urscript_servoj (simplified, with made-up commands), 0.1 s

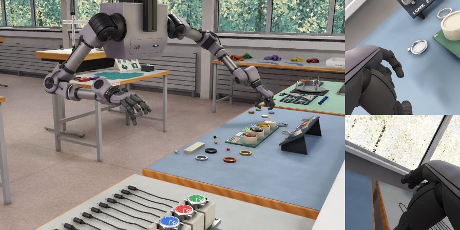R joints -42 22 135 -25 -22 55, 363 -300 190, 61 13 -78, 79 -16 59, 96, tips 15 -12 123, 26 105 124, 5 106 125, -16 106 122, -40 102 103. L joints -40 76 92 47 -16 36, 370 636 60, 0 0 -100, -98 -18 0, 26, tips 15 -18 108, 23 -74 109, 5 -44 74, -11 -40 66, -27 -38 60. Torso joints 547. Base. Camera 1444 -1272 563, -66 71 -24, 73 68 1
right: servoj([-0.7329, 0.3881, 2.3574, -0.4291, -0.3860, 0.9575])
right: rq_move(0)
right: set_thumb([0.015, -0.012, 0.123])
right: set_index([0.026, 0.105, 0.124])
right: set_middle([0.005, 0.106, 0.125])
right: set_ring([-0.016, 0.106, 0.122])
right: set_little([-0.040, 0.102, 0.103])
left: servoj([-0.6921, 1.3240, 1.6013, 0.8190, -0.2860, 0.6356])
left: rq_move(187)
left: set_thumb([0.015, -0.018, 0.108])
left: set_index([0.023, -0.074, 0.109])
left: set_middle([0.005, -0.044, 0.074])
left: set_ring([-0.011, -0.040, 0.066])
left: set_little([-0.027, -0.038, 0.060])
set_torso([0.547])
set_base([0.000, 0.000, 0.0000])

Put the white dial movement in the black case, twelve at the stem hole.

right: servoj([-0.7315, 0.3827, 2.3591, -0.4231, -0.3877, 0.9463])
left: servoj([-0.7971, 1.3578, 1.5387, 0.4332, -0.2697, 1.2368])
left: set_index([0.024, -0.075, 0.109])
left: set_middle([0.005, -0.044, 0.075])
